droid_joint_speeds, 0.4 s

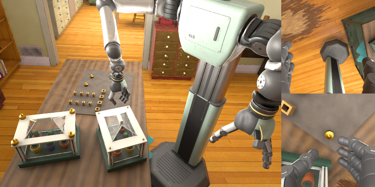R joints 91 49 -124 116 -60 -12 -25, 407 -261 109, -2 0 -100, -100 4 2, 35, tips 0 -27 145, 23 26 147, 0 26 147, -23 26 147. L joints 145 60 -140 116 -80 22 -110, 448 382 377, -1 0 -100, 40 -92 0, 126, tips 0 76 145, 23 -74 147, 0 -74 147, -23 -74 147. Torso joints 923. Base. Camera 931 440 847, -56 -56 -61, -74 67 6

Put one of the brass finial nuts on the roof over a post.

[-0.28, 0.02, 0.04, -0.16, 0.16, -0.16, -0.26, 0.72, 0.000, 0.000, 0.000, 0.000, 0.000, 0.000, 0.000, 0.000, 0.000, 0.000, 0.000, 0.000, 0.00, 0.00, 0.00, 0.01, 0.00, 0.00, 0.01, 0.00, 0.000, 0.000, 0.000, 0.000, 0.000, 0.000, 0.000, 0.000, 0.000, 0.000, 0.000, 0.000, 0.002, 0.000, 0.000, 0.000]
